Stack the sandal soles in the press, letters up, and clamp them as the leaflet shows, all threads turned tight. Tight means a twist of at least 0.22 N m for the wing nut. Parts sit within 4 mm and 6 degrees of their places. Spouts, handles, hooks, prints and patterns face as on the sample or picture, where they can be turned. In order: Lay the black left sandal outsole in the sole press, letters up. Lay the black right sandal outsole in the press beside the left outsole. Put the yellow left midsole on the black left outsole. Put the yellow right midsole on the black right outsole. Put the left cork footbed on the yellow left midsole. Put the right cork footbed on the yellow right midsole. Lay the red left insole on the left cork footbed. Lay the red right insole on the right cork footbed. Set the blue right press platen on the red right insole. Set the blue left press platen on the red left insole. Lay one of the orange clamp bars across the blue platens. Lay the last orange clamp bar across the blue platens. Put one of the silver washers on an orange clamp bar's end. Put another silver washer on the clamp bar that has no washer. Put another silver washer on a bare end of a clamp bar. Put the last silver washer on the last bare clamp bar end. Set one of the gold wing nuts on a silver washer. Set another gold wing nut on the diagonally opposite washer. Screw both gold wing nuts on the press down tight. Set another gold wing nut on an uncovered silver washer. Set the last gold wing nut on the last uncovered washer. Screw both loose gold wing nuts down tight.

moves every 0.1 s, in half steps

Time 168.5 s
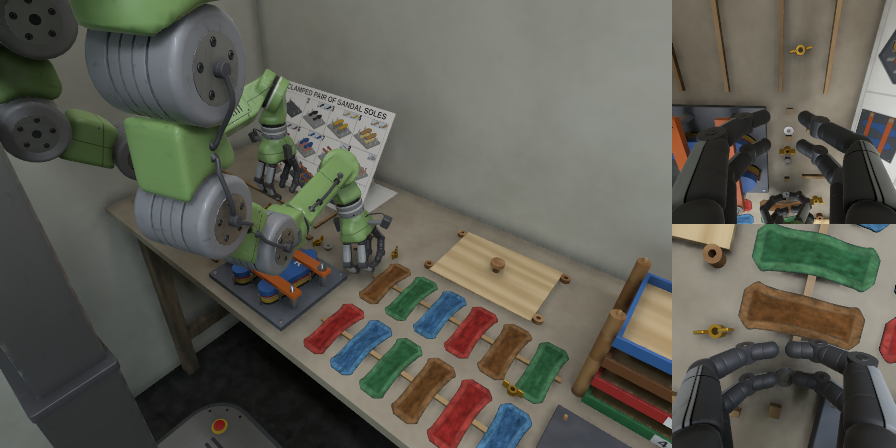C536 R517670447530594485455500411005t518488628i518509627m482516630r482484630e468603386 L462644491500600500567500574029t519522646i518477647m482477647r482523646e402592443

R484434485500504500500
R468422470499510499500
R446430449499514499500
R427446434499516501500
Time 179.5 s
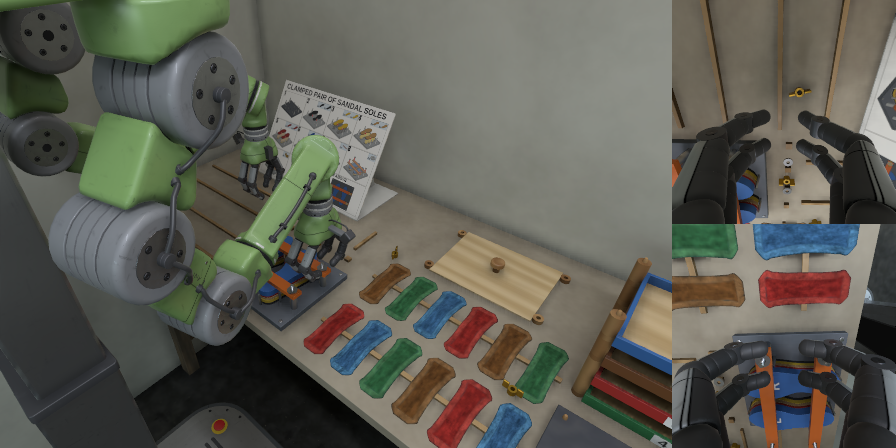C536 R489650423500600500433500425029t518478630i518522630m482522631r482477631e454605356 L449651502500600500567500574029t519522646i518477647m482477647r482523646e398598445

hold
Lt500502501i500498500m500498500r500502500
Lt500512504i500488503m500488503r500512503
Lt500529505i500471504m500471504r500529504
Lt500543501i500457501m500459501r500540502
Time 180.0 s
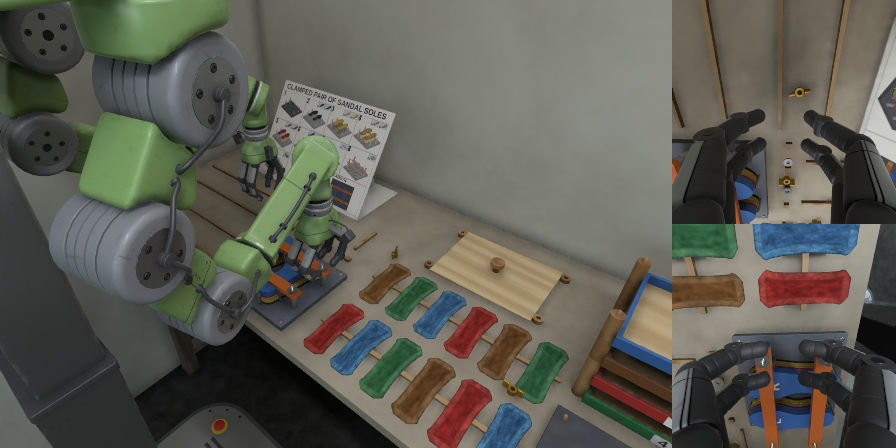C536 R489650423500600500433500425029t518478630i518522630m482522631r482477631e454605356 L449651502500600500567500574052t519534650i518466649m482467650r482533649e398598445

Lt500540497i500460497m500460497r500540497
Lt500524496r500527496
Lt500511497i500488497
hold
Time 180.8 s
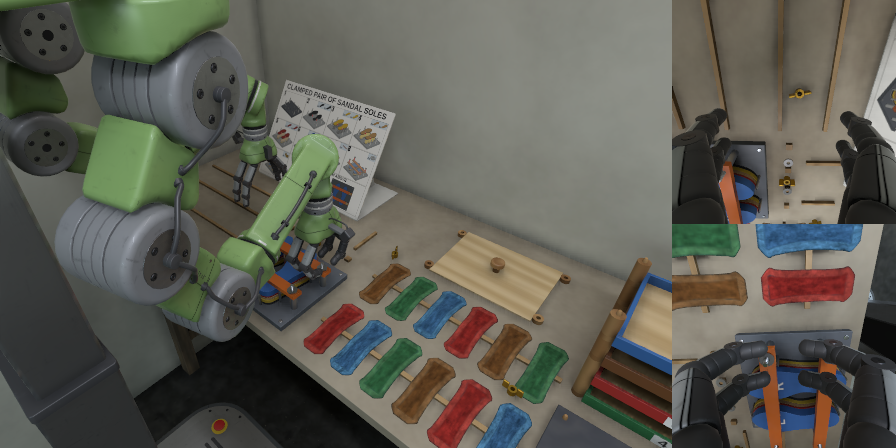C536 R489651426501600499432500427029t518477631i518522630m482522631r482477631e456606359 L448650503500600500567500574119t519567648i518431647m482431647r482569647e398598445

R510514595485528486500 L478494517t500492499i500511499m500511499r500490499
R511518608481540482500 L475494520t500495499i500511499m500510499r500490499
R511518611477546480500 L473492524t500495500i500511500m500511500r500490500
R511520605477546483500 L469492525t500495500i500512500m500512500r500489500
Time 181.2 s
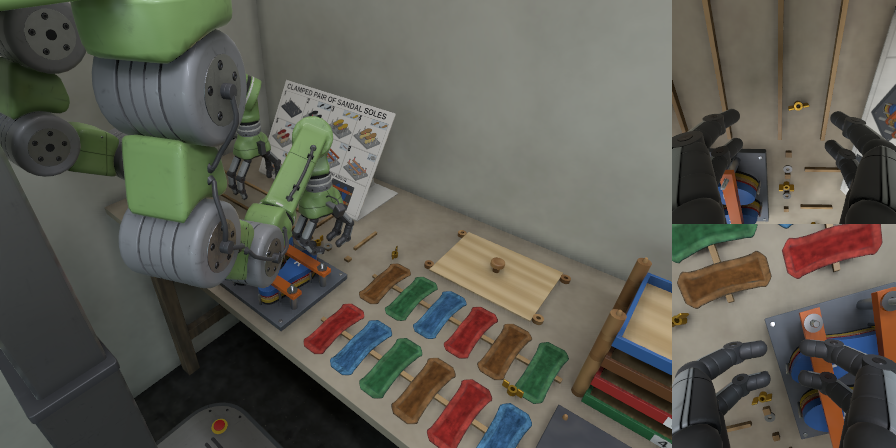C536 R492655448510598483415499448031t518477631i518523630m482522631r482477631e464604385 L444649507500600500567500574097t519558647i518445646m482445646r482556647e397597446

R511528593478540487500 L467490527t500494500i500513498m500513498r500488500
R508538568484530491500 L466488525501500501500t500493500i500512494m500512494r500489497
R504542534493516495500 L467488527t500492500i500513488m500513488r500488492
R501538510499506499500 L468490524t500492499i500512486m500512486r500487486
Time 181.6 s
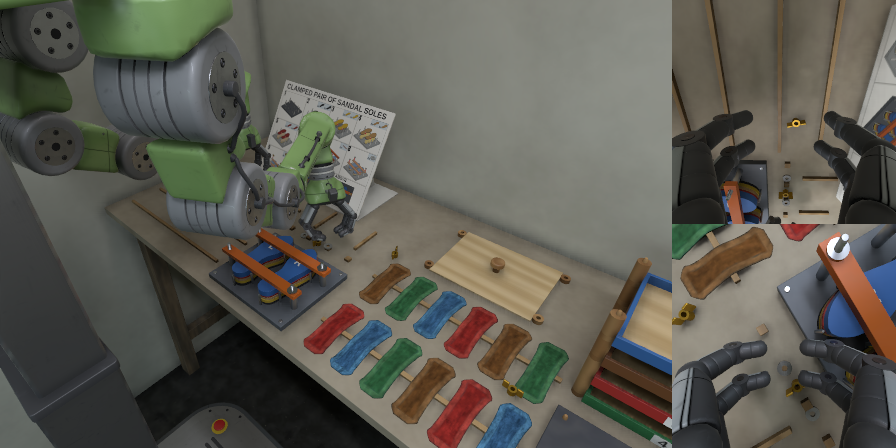C536 R494663463511594467405500468031t518477631i518523630m482522631r482477631e469599408 L436647514500600500567500574073t519550647i518461641m482461641r482542644e396595448

R500522497 L469488522t500491496i500511490m500511490r500488487
L471488521t500491492i500510495m500510495r500490491
R502500496503500500500 L473490521t500490489i500508498m500508498r500490496
R501498499 L475494520t500488487i500504499
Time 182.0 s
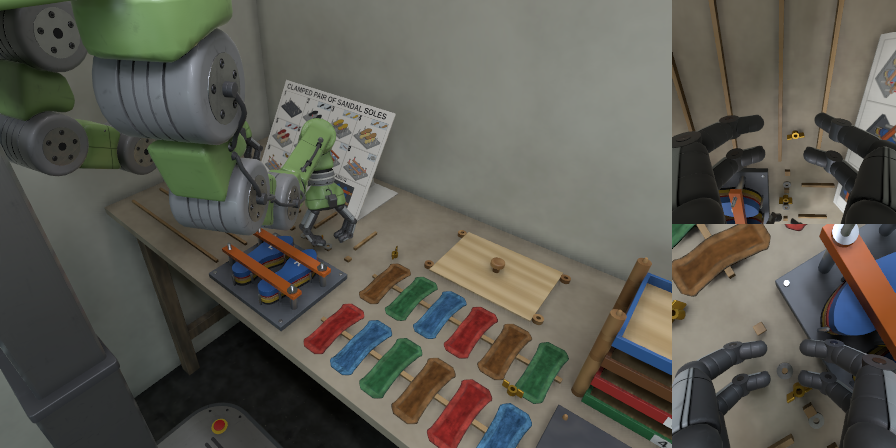C536 R494666463511594467405500469031t518477631i518523630m482522631r482477631e469600409 L430645519500600500567500574048t518538639i518474631m482474631r482528631e396594451

L479494519t500490491i500503499
L482492516t500492495
L484494512t500494499
L485494508t500498501
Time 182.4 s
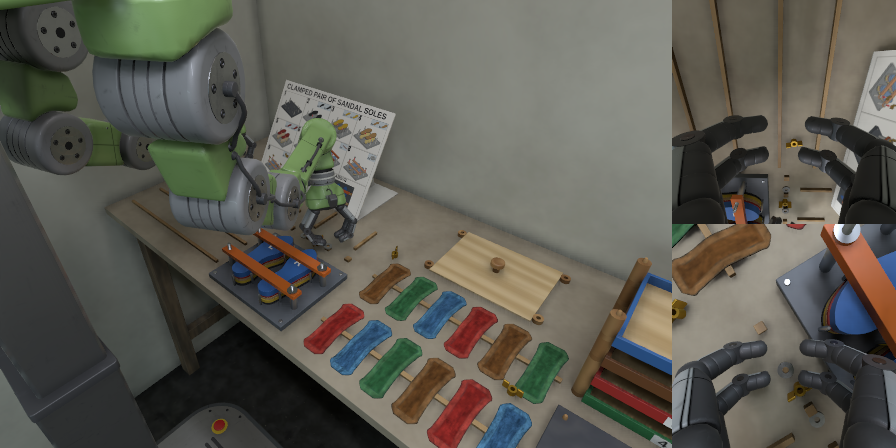C536 R494666463511594467405500469031t518477631i518523630m482522631r482477631e469600409 L426644523500600500567500574034t518526630i518476630m482477630r482523631e395593453

L493496504t500497500
Lt500498500
L500498497
hold
hold
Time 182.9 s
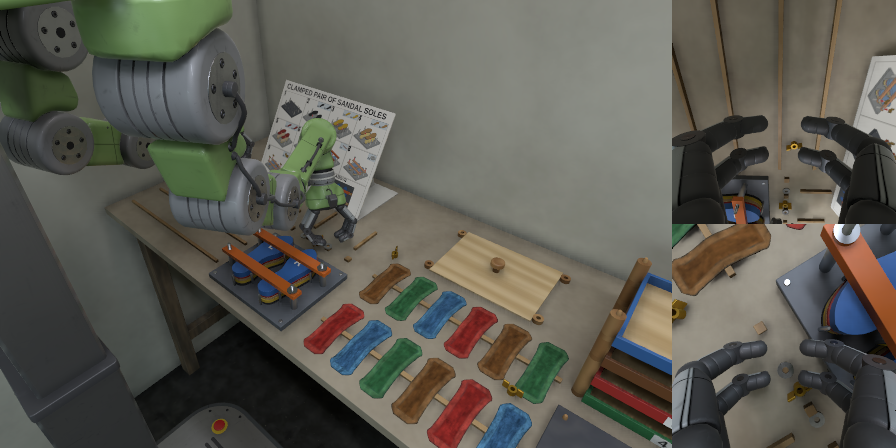C536 R494666463511594467405500469031t518477631i518523630m482522631r482477631e469600409 L425644524500600500567500574031t519523631i518477630m482477630r482523631e395593454

hold
L502498496
R502498496
hold
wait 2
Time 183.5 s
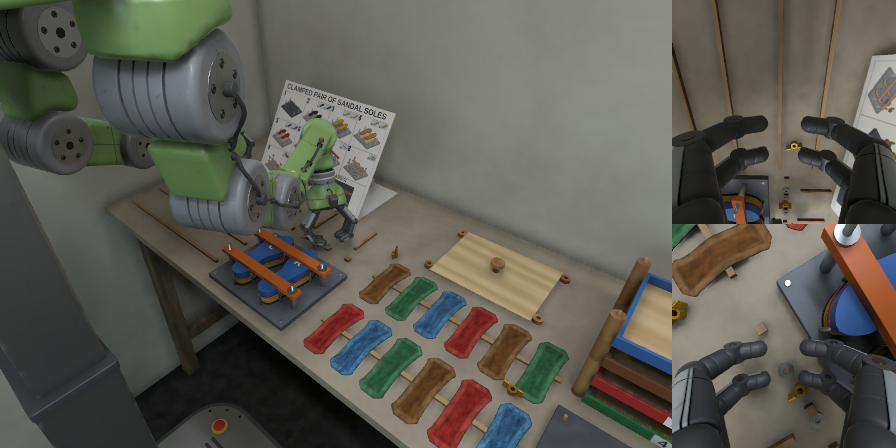C536 R494666463511594467405500469031t518477631i518523630m482522631r482477631e469600409 L425644524500600500567500574031t519523631i518477630m482477630r482523631e395593453

R497508497t500501500
R496516498
R496520498
R499520499
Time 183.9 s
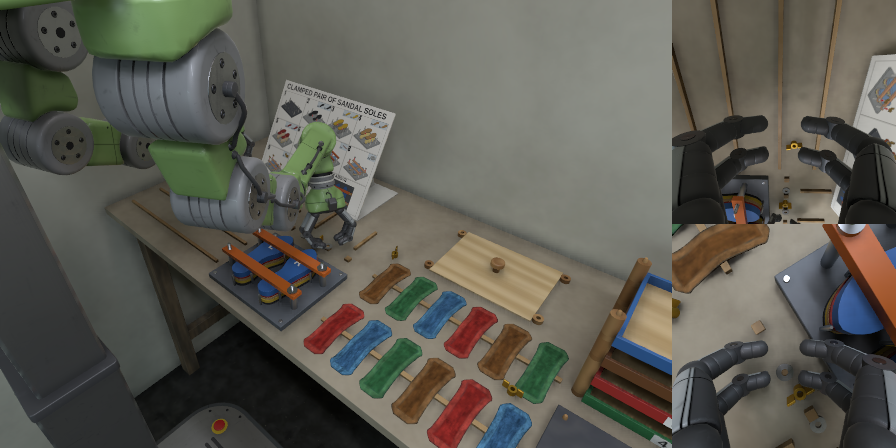C536 R494669463511594467405500469030t518477631i518523630m482522631r482477631e469600409 L425644524500600500567500574031t519523631i518477630m482477630r482523631e395593453

R500516497
R500510497
R500506497
hold
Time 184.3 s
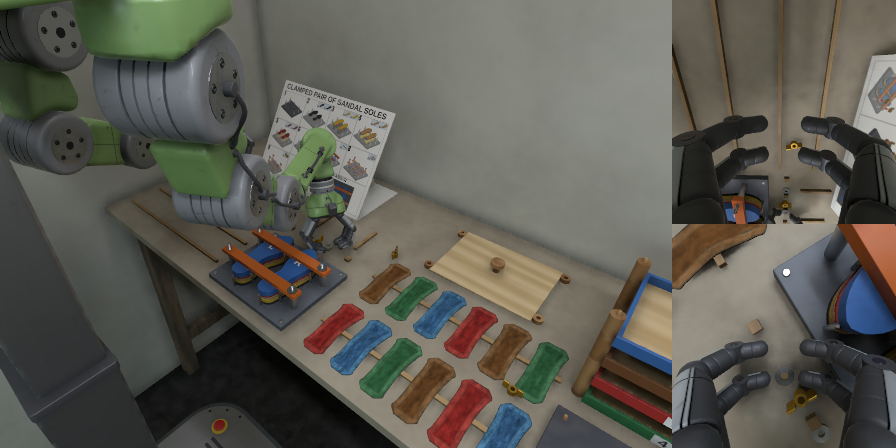C536 R494672463511594467405500469030t518478631i518523630m482522631r482477631e469601409 L425644524500600500567500574031t519523631i518477630m482477630r482523631e395593453

hold
Rt500503500i500498501m500497500r500503500
R500500497t500508500i500492501m500491500r500508500
Rt500511500i500488500m500488500r500512500
Rt500500499i500498499m500498499r500501499
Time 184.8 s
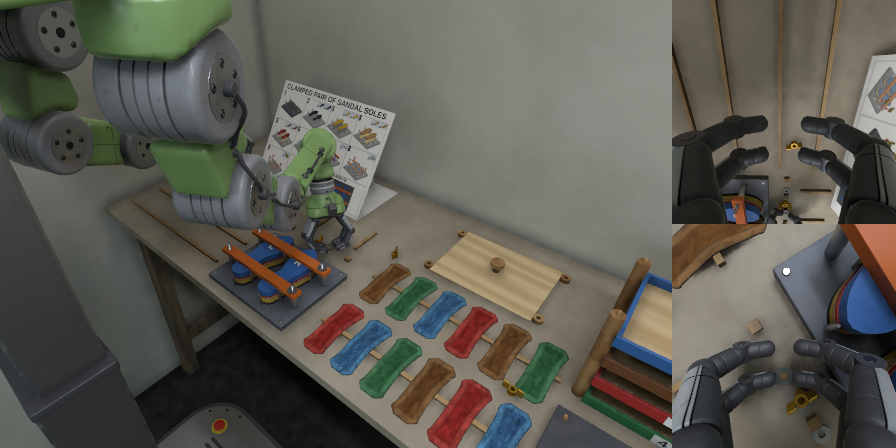C536 R494672463511594467405500469013t518486631i518515631m482515631r482484631e469601409 L425644524500600500567500574031t519523631i518477630m482477630r482523631e395593453

Rt500501498i500496497m500496497r500504498
Rr500504497
Rt500503499i500495498m500495498r500506498
Rt500503499m500494498r500506498
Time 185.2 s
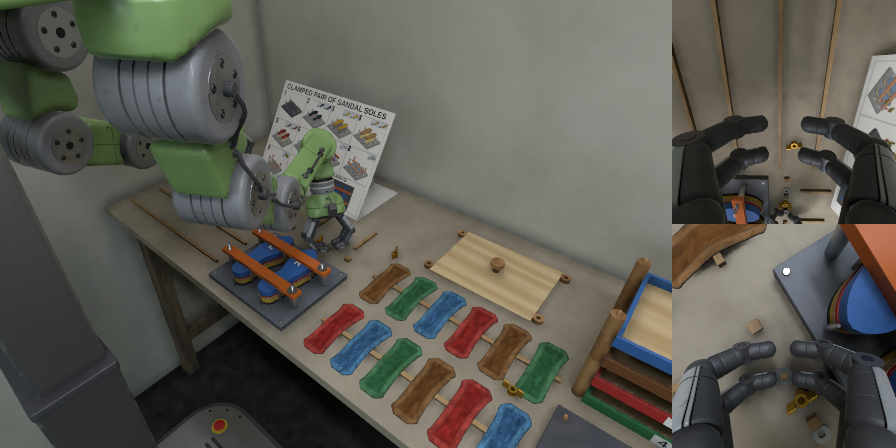C536 R494672463511594467405500469011t518486629i518513628m482515630r482484630e469601409 L425644524500600500567500574031t519523631i518477630m482477630r482523631e395593453

R500496497i500496499m500493497r500507497
R499488496i500498499
R497470497500498500500
R489454499500494500500
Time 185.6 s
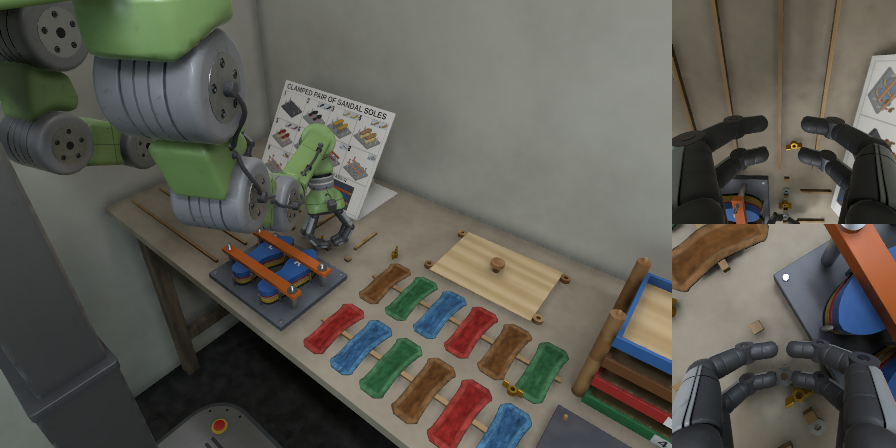C536 R493668463511594468405500467007t518487629i518510627m482515630r482484630e469601409 L425644524500600500567500574031t519523631i518477630m482477630r482523631e395593453

R456444499500480500500
R419442497500466500500
R395450497500454500500
R385458498499450501500
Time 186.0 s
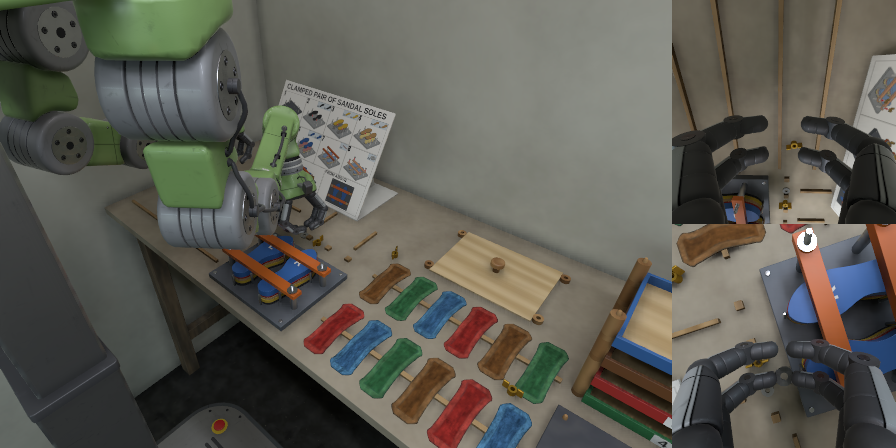C536 R476656464520594473418501443007t518487629i518510627m482515630r482484630e461599404 L425644524500600500567500574031t519523631i518477630m482477630r482523631e395593453

R388466498497454500500
R400474499497462500500
R424488499499476501500 L501498499
R449500497
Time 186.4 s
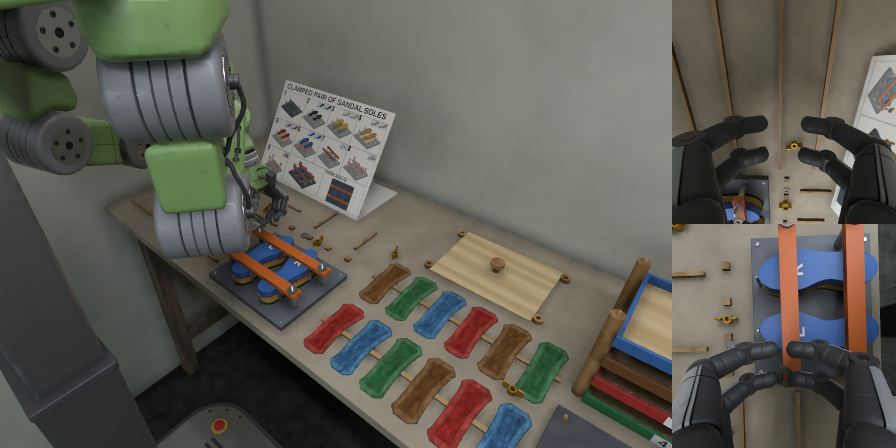C536 R456652464526594477433500425007t518487629i518510627m482515630r482484630e452597402 L425644524500600500567500574031t519523631i518477630m482477630r482523631e395593454

R475504496501498501500
hold
R500500497
hold
hold
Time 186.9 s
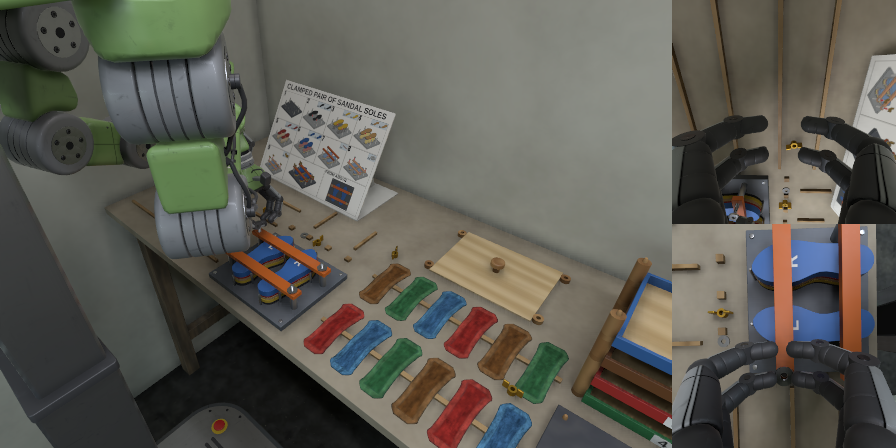C536 R454653464526594478434500425007t518487629i518510627m482515630r482484630e451598402 L425644524500600500567500574031t519523631i518477630m482477630r482523631e395593454

hold
hold
R500498497
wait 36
R499500499
R499502499501500501500
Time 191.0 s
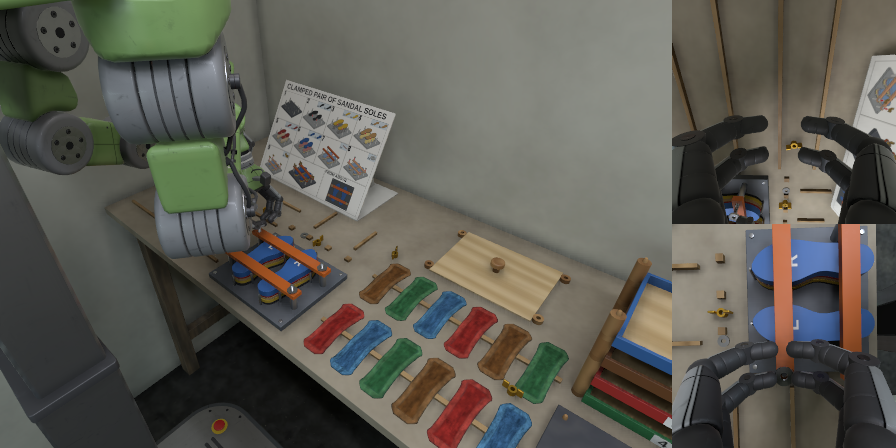C536 R454653464526594478434500425007t518487629i518510627m482515630r482484630e451598402 L425644524500600500567500574031t519523631i518477630m482477630r482523631e395593454

R499502499
hold
hold
R500500497
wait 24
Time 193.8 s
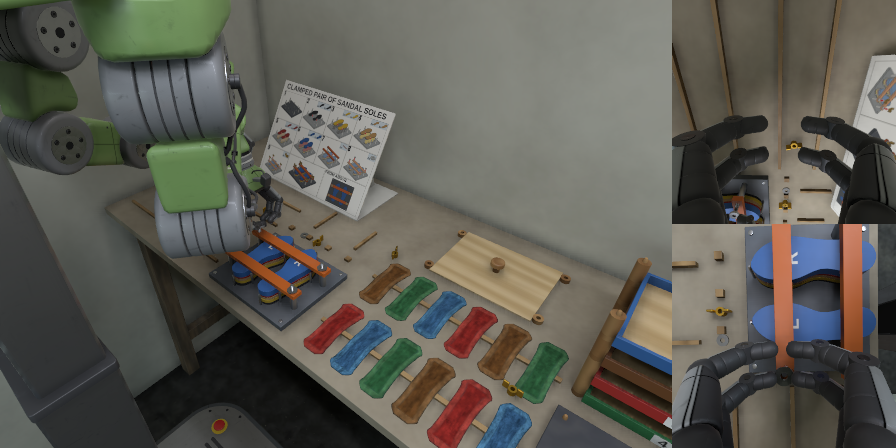C536 R454653464525594478434500425007t518487629i518510627m482515630r482484630e451598402 L425644524500600500567500574031t519523631i518477630m482477630r482523631e395593454

R499500496501502499500
R499500496503502497500
R500504497
R500508497
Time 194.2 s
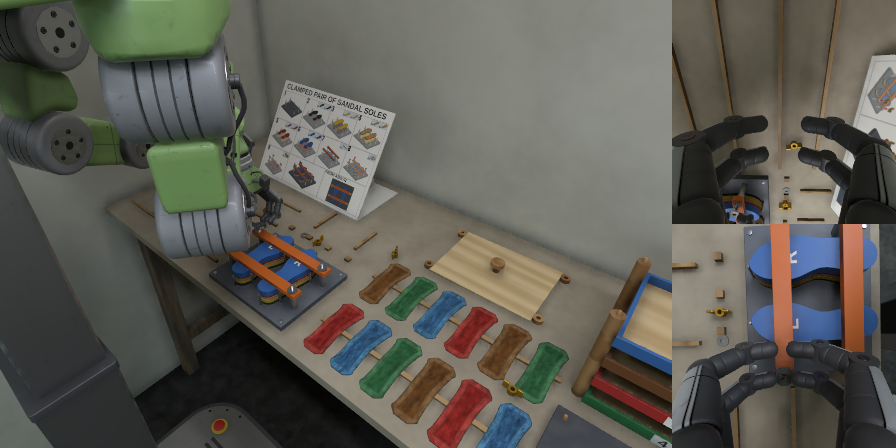C536 R454654464526594479433502426007t518487629i518510627m482515630r482484630e451599401 L425644524500600500567500574031t519523631i518477630m482477630r482523631e395593454

R500512497
R500514497
R500514497
R500510497
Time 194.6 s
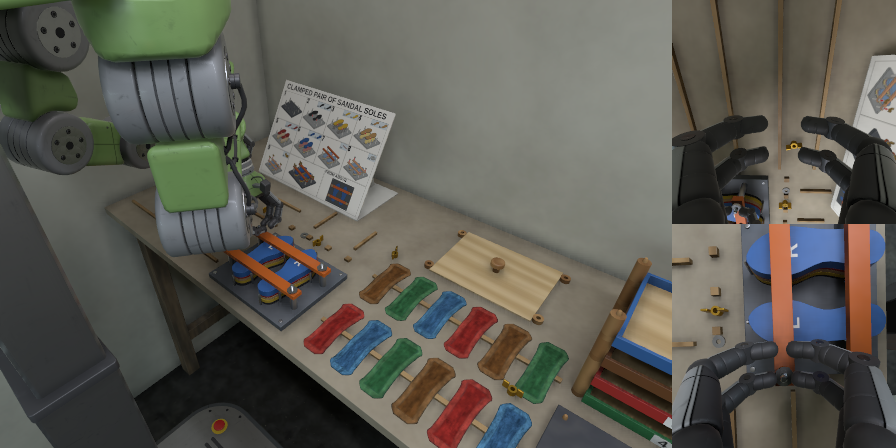C536 R454657464526594479433502426007t518487629i518510627m482515630r482484630e451600401 L425644524500600500567500574031t519523631i518477630m482477630r482523631e395593454

R500504497
hold
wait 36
Rt500498500i500503501m500496498r500504498 L500496497
R500498497t500494501i500508502m500503499r500498499
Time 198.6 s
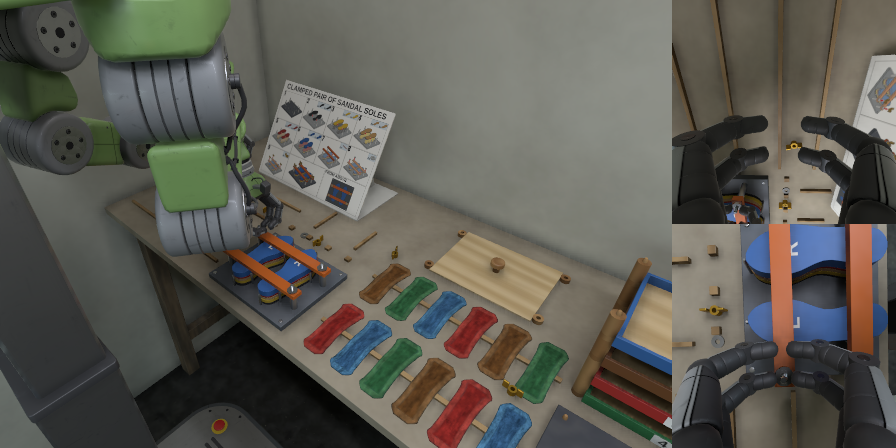C536 R454658464526594479433502426008t518487629i518510627m482515630r482484630e451601401 L425644524500600500567500574031t519523631i518477630m482477630r482523631e395593454

Rt500490502i500512503m500507500r500493500
R500496497m500508501r500492501
R503492497i500507502r500494501
R510476493
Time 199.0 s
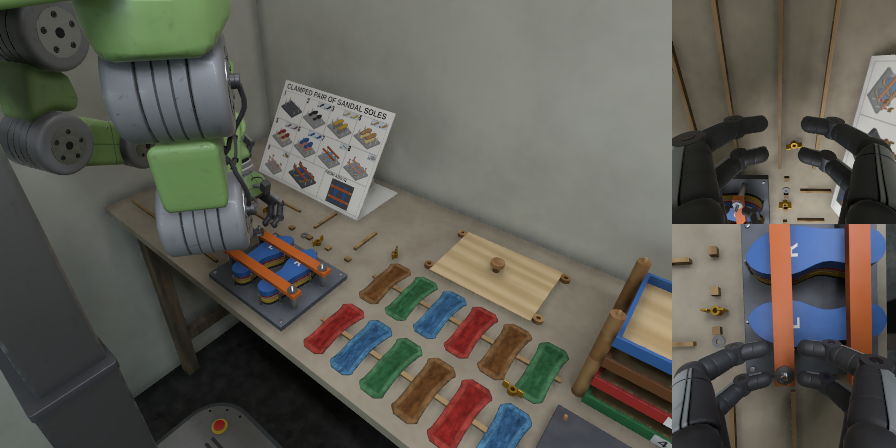C536 R454657464526594479433502426028t518478630i518522630m482522631r482478631e451600401 L425644524500600500567500574031t519523631i518477630m482477630r482523631e395593454

R525460486m500501500
R560462471504500504500
R594472458508500509500
R612480451509500513500e540500437 Le501502501
